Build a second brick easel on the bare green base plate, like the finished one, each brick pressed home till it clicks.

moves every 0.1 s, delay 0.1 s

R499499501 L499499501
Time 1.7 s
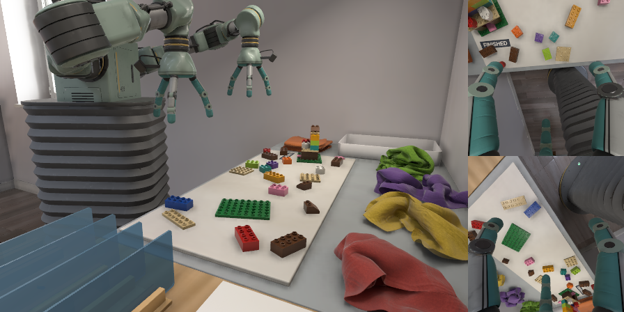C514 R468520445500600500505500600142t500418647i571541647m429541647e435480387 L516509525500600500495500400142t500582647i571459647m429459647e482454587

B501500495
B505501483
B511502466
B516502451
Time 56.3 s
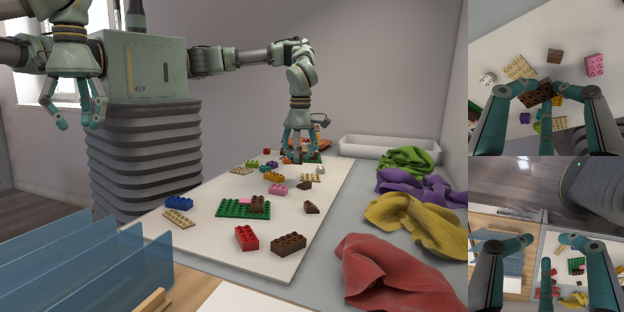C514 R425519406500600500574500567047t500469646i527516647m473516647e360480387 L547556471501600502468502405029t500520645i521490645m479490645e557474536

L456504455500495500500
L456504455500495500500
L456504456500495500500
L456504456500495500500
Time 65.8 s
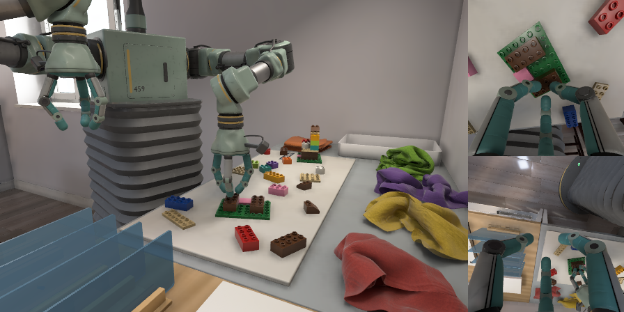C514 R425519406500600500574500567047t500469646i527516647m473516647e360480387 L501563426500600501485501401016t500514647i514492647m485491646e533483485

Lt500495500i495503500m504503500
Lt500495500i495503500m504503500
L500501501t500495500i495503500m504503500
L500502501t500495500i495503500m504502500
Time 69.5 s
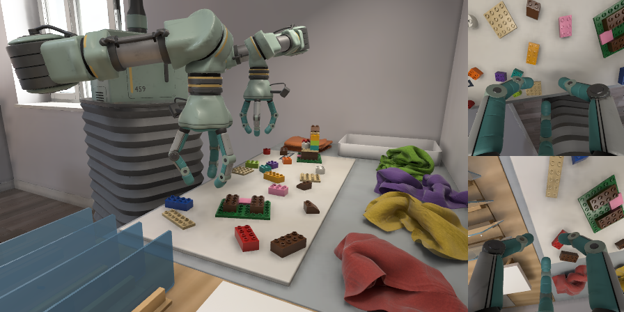C514 R493544386499600501596501529047t500469646i527516647m473516647e424493392 L522534486500600499485499401047t500532646i527484646m473484647e556464549

R511507496 L510492531
L507494521
R501500499 L504496513
L501498506
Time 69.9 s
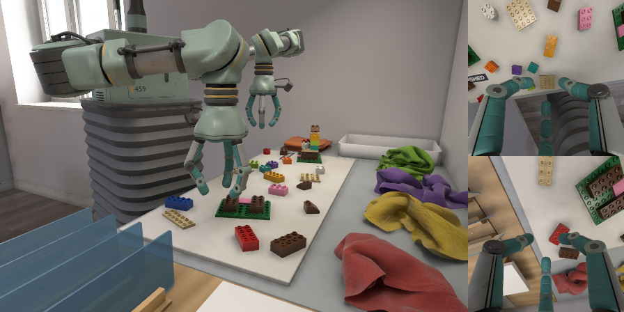C514 R497547385500600500597500526047t500469646i527516647m473516647e427494394 L526532496500600500485500401047t500532646i527484646m473484647e556464559

L499499503
hold
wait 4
L497498499
hold
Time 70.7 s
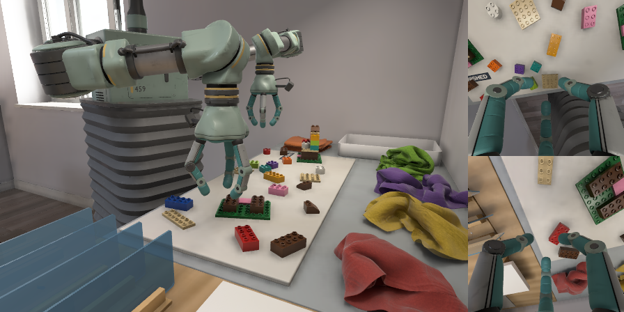C514 R497547385500600500596500526047t500469646i527516647m473516647e427494394 L526532497500600500485500401047t500532646i527484646m473484647e555464561

hold
hold
B500499501
L499499500 B503492510
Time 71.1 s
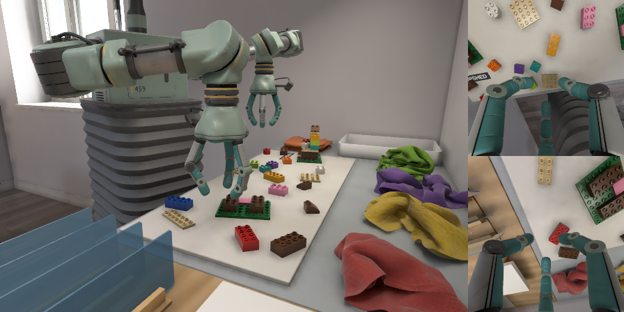C514 R497547385500600500596500526047t500469646i527516647m473516647e427494394 L526531497500600500485500401047t500532646i527484646m473484647e555464560

B509479527
B516465544
B520457553
B520458551
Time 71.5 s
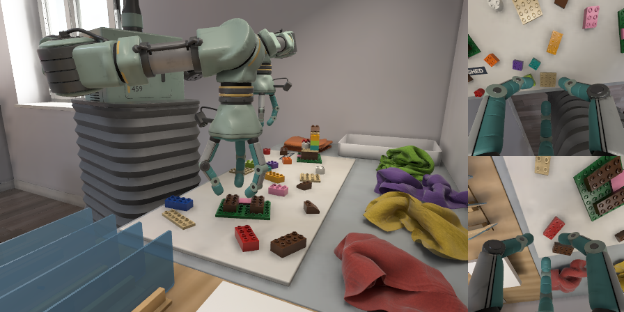C514 R506546382500600500593500537047t500469646i527516647m473516647e435494383 L523532497500600500496500400047t500532646i527484646m473484647e545464561

B515468540
B508483522
B503489514
B504481523
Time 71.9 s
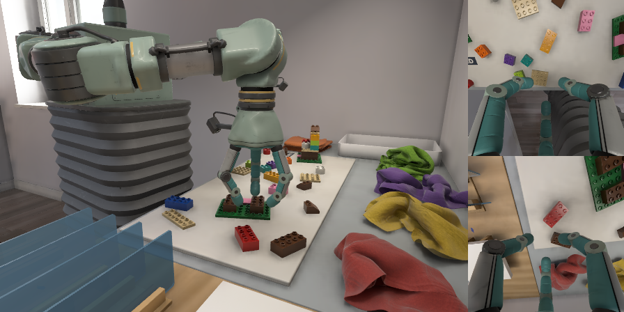C514 R513547378500600500590500544047t500469646i527516647m473516647e442494375 L520532494500600500504500400047t500532646i527484646m473484647e536464563

B508466541
B512456551
B512455550
B510464540
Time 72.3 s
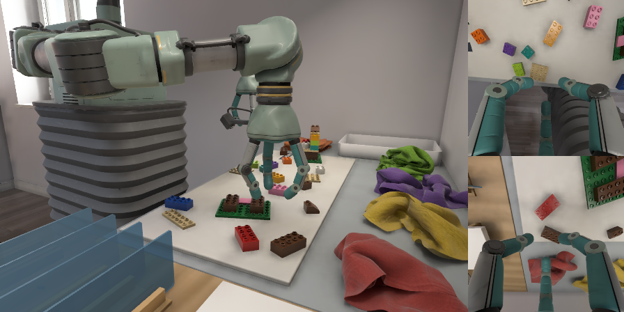C514 R521547377500600500583500555047t500469646i527516647m473516647e451494364 L512531493500600500517500401047t500532646i527484646m473484647e521464562

B505480522
R502495511
hold
hold
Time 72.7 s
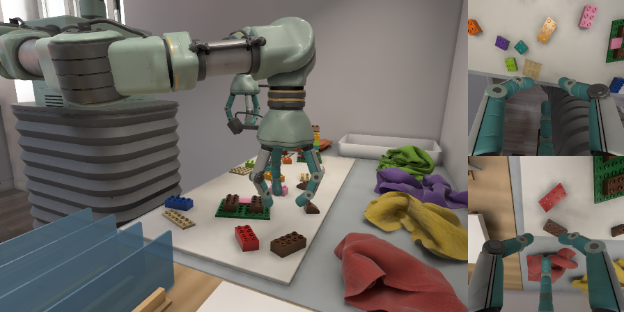C514 R524546378500600500581500559047t500469646i527516647m473516647e455493362 L511532494500600500521500402047t500532646i527484646m473484647e516464564

hold
hold
hold
hold
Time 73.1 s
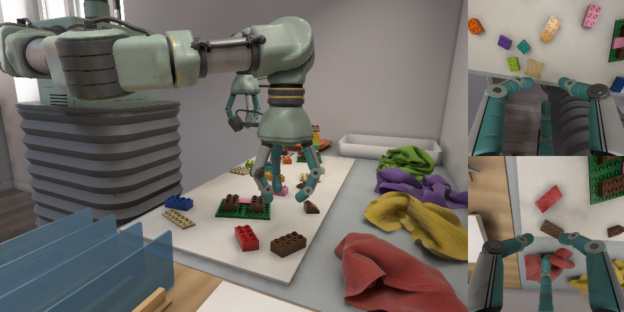C514 R523547377500600500581500558047t500469646i527516647m473516647e455494361 L511531492500600500521500402047t500532646i527484646m473484647e517464562

hold
hold
hold
hold
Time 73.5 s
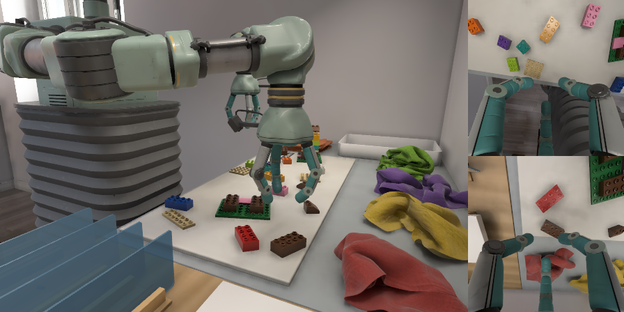C514 R524546378500600500581500559047t500469646i527516647m473516647e455494361 L511532494500600500521500402047t500532646i527484646m473484647e516464563

R498503499
R498508499
R499516500
R500523500
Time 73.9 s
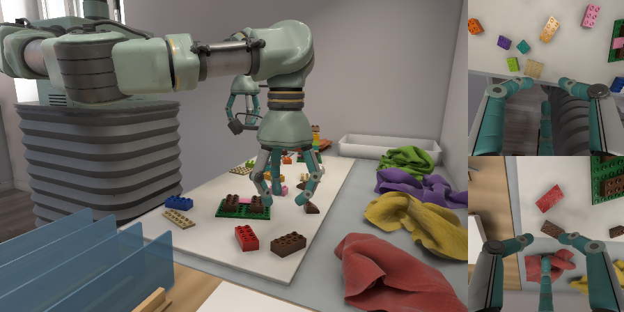C514 R524549378500600500581500559047t500469646i527516647m473516647e455495362 L511532493500600500521500402047t500532646i527484646m473484647e516464563

R500530501
R499532500
R499529500
R499523499
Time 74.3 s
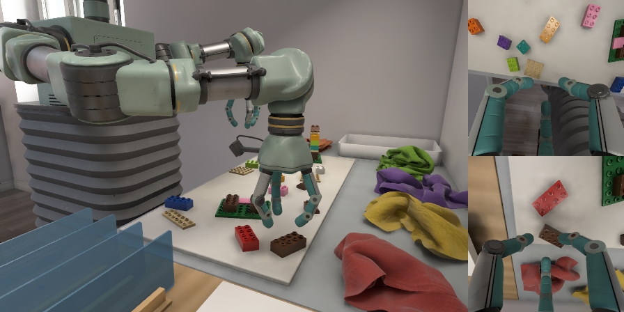C514 R524561378500600500581500559047t500469646i527516647m473516647e455502363 L511532493500600500521500402047t500532646i527484646m473484647e516464563

R499515499
R498509500
R499504500
hold
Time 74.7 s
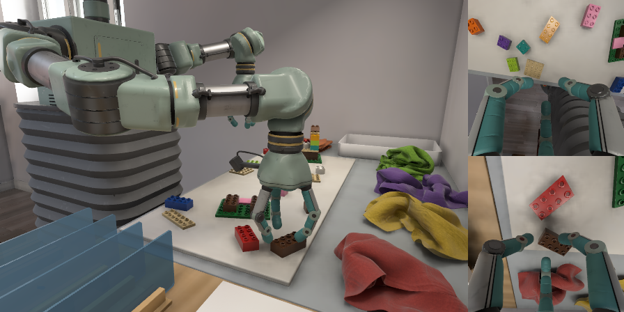C514 R524565378500600500581500559047t500469646i527516647m473516647e454505364 L511532493500600500521500402047t500532646i527484646m473484647e516464563

hold
R498498500
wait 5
R499502500
R499505500
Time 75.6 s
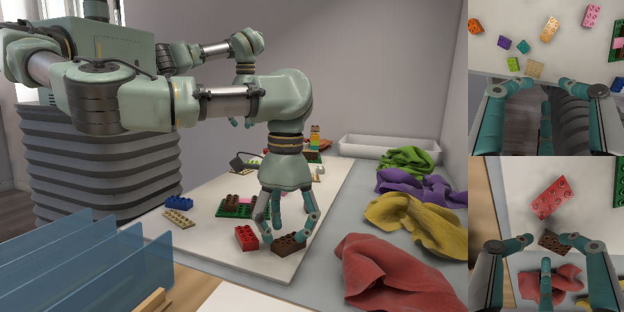C514 R524566378500600500581500559047t500469646i527516647m473516647e454505364 L511532493500600500521500402047t500532646i527484646m473484647e516464563

R499509501
R498511501
R498511501
R498508500
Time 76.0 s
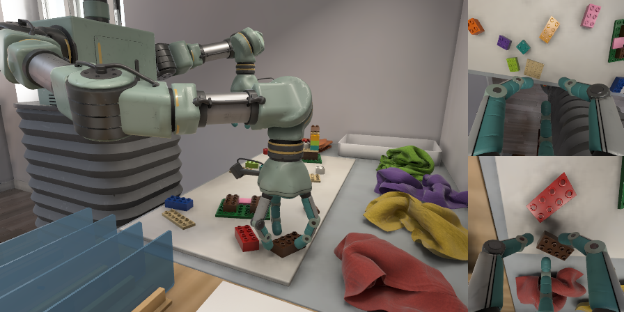C514 R524570378500600500581500559047t500469646i527516647m473516647e454508365 L511532493500600500521500402047t500532646i527484646m473484647e516464563

R499504500
hold
hold
hold
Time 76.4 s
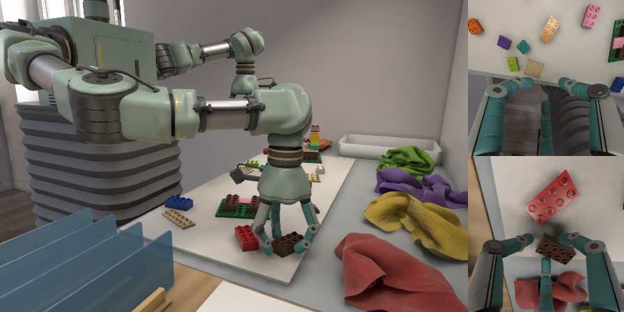C514 R524571378500600500581500559047t500469646i527516647m473516647e454509365 L511532493500600500521500402047t500532646i527484646m473484647e516464563

Rt500504500i496498500m504498500
Rt500510500i496497500
Rt500505500i496497500m504497500
Rt500505500i495497500m504497500
Rt500503500i495498500m504497500
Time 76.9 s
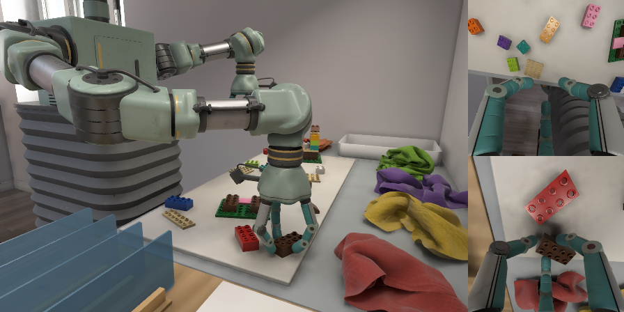C514 R524571378500600500581500559036t500476647i523513647m477513647e454509365 L511532493500600500521500402047t500532646i527484646m473484647e516464563

Rt500501500i499500500m501500500
Rt500503498i494497497m506497497
Rt500508496i488493494m513494494
Rt500512494i482490491m518491491
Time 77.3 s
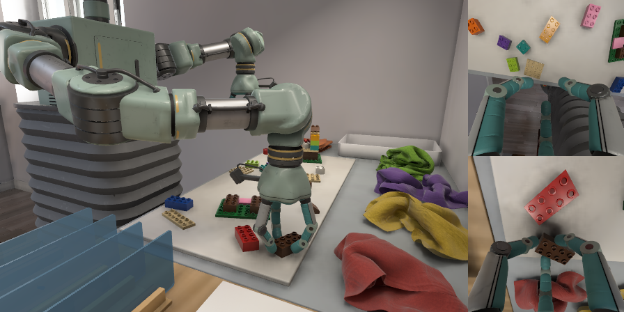C514 R524571378500600500581500559030t500479645i522511646m478511646e454509365 L511532493500600500521500402047t500532646i527484646m473484647e516464563

Rt500513495i480490490m520490490
R498498500
R498494503500498500500t500511495i480491490
R497489507501496500500
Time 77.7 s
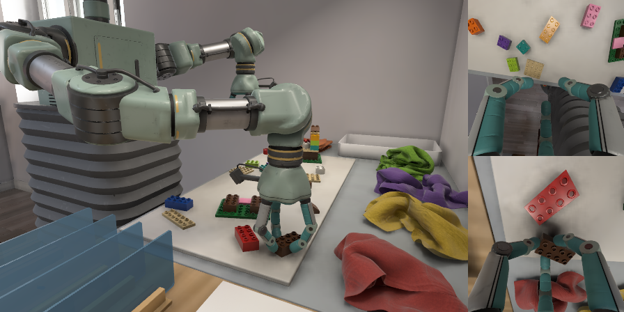C514 R524571378500600500581500559028t500481645i521510646m479511646e454508365 L511532493500600500521500402047t500532646i527484646m473484647e516464563

R495484516501491500500
R493482527501485499500
R491481540501478499500
R489482549501472500500
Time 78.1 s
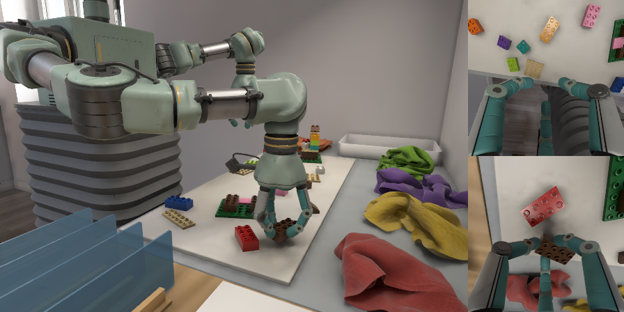C514 R522565387501600501570499572028t500481645i521510646m479511646e455506365 L511532493500600500521500402047t500532646i527484646m473484647e516464563

R488485554501469500500
R488488555501469500500
R488494551501472499500
R489497545501475499500
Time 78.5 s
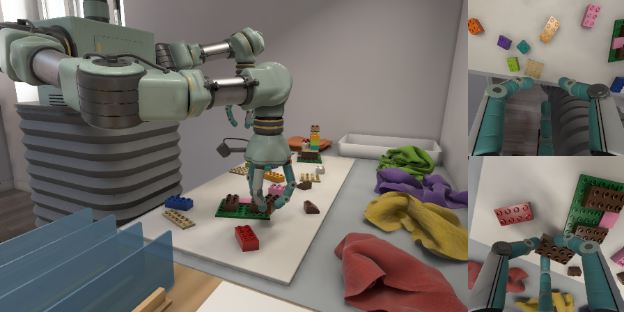C514 R519561407500600502538498592028t500481645i521510646m479511646e458503368 L511532493500600500521500402047t500532646i527484646m473484647e516464563

R491500536501479499500
R493501529501483500500i479492490m520491490
R495501520501489500500
R496502512501493500500
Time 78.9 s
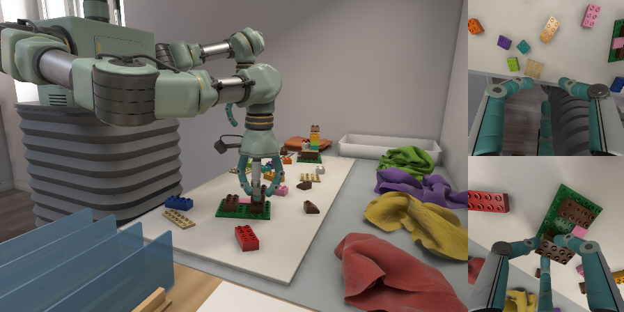C514 R516562418500600503516497599028t500481645i521511646m479511646e461504372 L511532493500600500521500402047t500532646i527484646m473484647e516464563

R497501506
R498500502
hold
hold
hold
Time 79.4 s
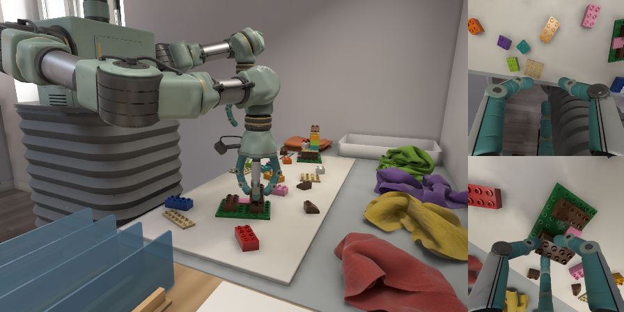C514 R516562420500600503514497599028t500481645i521511646m479511646e461504373 L511532493500600500521500402047t500532646i527484646m473484647e516464563

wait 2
R499500498500499500500
R499502497
hold
R499501499
hold
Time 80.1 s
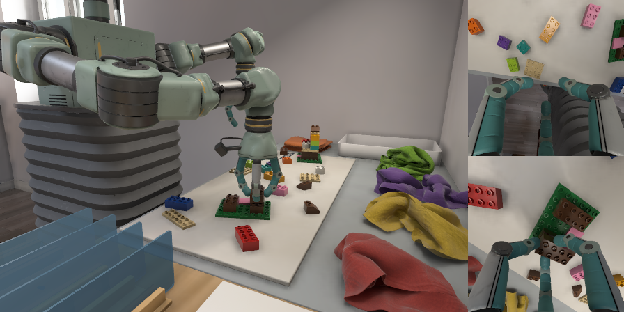C514 R516563419500600503513497599028t500481645i521511646m479511646e461504373 L511532493500600500521500402047t500532646i527484646m473484647e516464563

R499500500m521492490
R498501500
R498502500
R498503500
R499503499
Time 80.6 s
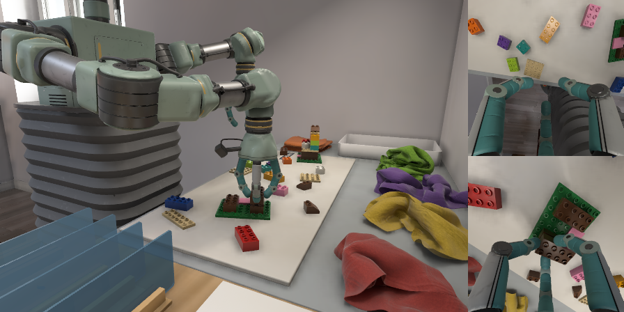C514 R516564419500600503513497599028t500481644i521511646m479511646e461505373 L511532493500600500521500402047t500532646i527484646m473484647e516464563

hold
hold
hold
R499500500t500507497i484494493m516494493
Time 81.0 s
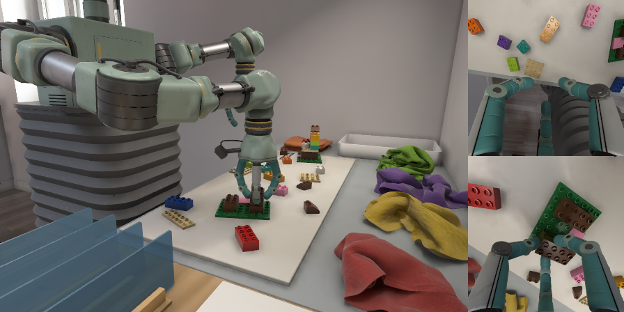C514 R516564419500600503513497599029t500481645i521511646m479511646e461505373 L511532493500600500521500402047t500532646i527484646m473484647e516464563

R499499500t500502499i494498498m506498498
R499498500t500499500i501500500m499500500
R499497499t500498500i502501500m498501500
R499493500499500500500t500497500i502502500m497502500
R498488500498500500500t500496500i502502500m497502500
R498483500t500497500i502502500
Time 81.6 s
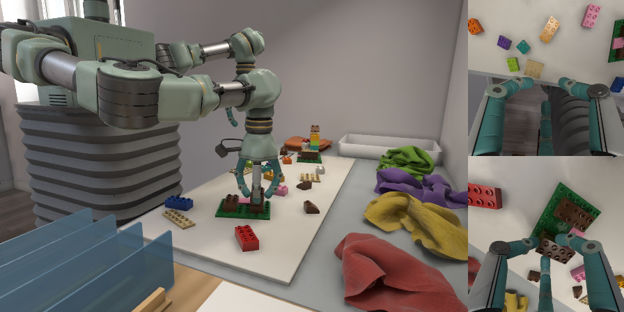C514 R516563419500600502513498599036t500478645i524513646m476513646e462504373 L511532493500600500521500402047t500532646i527484646m473484647e516464563

R498481500498500500500t500497500i501501500m499501500
R499486500t500496501i501501500
Rt500495501m500501500
Rt500496501i501501500
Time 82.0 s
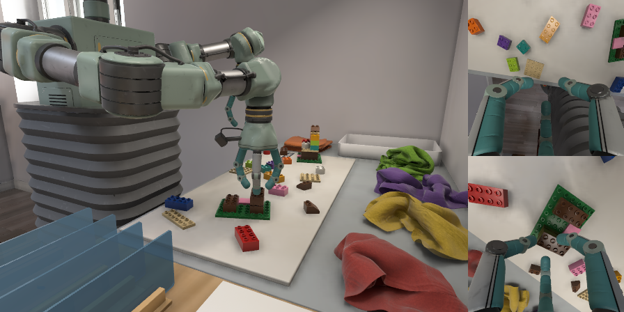C514 R516558419500600501513499599041t500473645i525514646m475514646e463500373 L511532493500600500521500402047t500532646i527484646m473484647e516464563

hold
Rt500499501m499501501
R498498500t500502501i497499501m503499501
R498498501t500504500i496498500
R499498502t500505500i496498500m505497500
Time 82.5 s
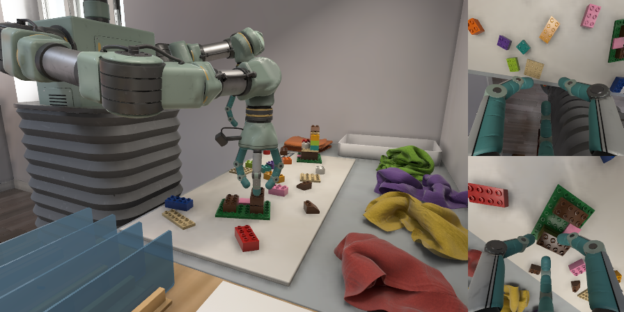C514 R516558420500600501513499599039t500473647i524514647m476514647e463500373 L511532493500600500521500402047t500532646i527484646m473484647e516464563

R499499504t500505500i495497500m505497500
R499499505t500504500i496498500m505497500
R499499507t500505500i496498500m505497500
R499499507t500505500i495497500m505497500
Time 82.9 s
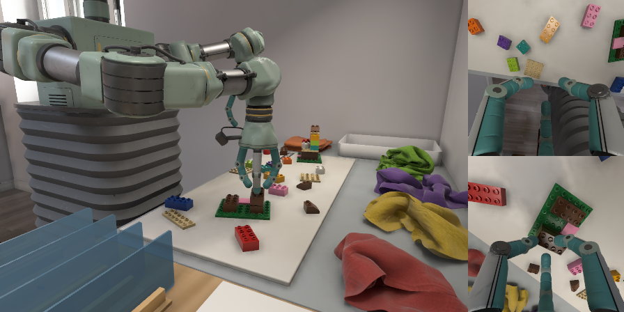C514 R516558421500600501513499599028t500478646i519511647m482511647e463500374 L511532493500600500521500402047t500532646i527484646m473484647e516464563

R499499506t500505500m505497500
R499499503499500500500t500505500i495497500m505497500
Rt500505500i495497500m505497500
R499498500t500505500i495497500m505497500
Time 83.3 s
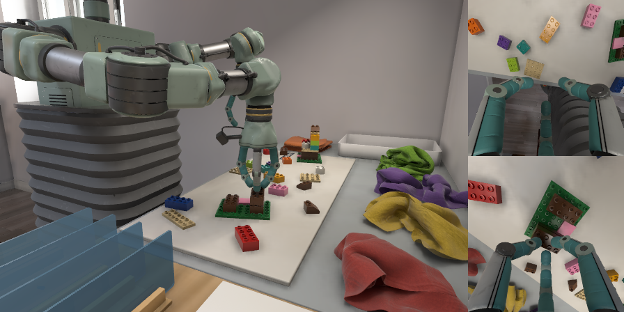C514 R516558423500600500513500599017t500484646i515508647m487508647e464500375 L511532493500600500521500402047t500532646i527484646m473484647e516464563

Rt500505500i495497499m505497499
Rt500505500i495497499m506497499
R498500500t500505500i495497500m505497500
R498502500t500505500m504497500
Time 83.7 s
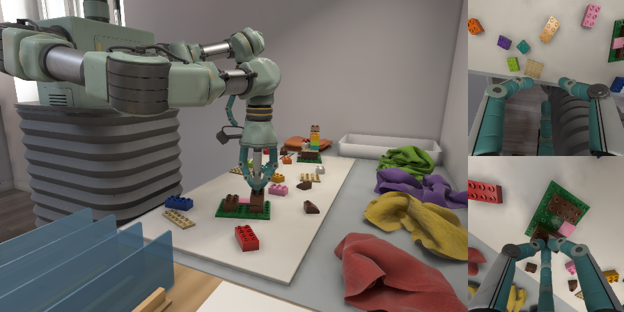C514 R517558423500600500513500599002t500491647i509505646m493504647e464500376 L511532493500600500521500402047t500532646i527484646m473484647e516464563

R498504500t500505500i496498500m503498500
R499504500t500503498i496498497m505497497
R499506500t500505497i494497496m507496496
R499508500i494496497
